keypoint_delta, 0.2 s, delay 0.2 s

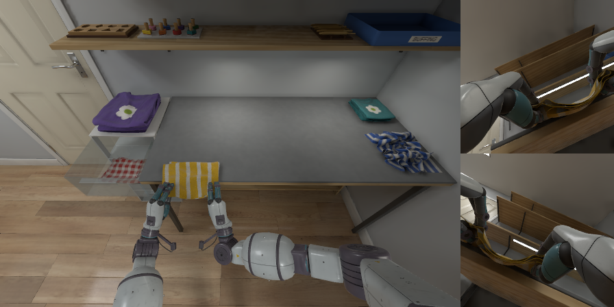R -76 682 406, -19 7 98, -1 -100 7, 0, tips 22 45 153, 29 66 155, 4 64 154. L -257 679 401, 22 7 97, -1 100 -7, 0, tips 22 -45 154, 29 -66 155, 9 -65 156. Base. Head 0 49. Camera 1492, 0 75 66, 100 0 0

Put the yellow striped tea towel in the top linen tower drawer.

R499452505501516498500516500t504539482i500474488m502489494 L495453510506513496506513498t504460481i500526487m498514492 B500500500 E500500
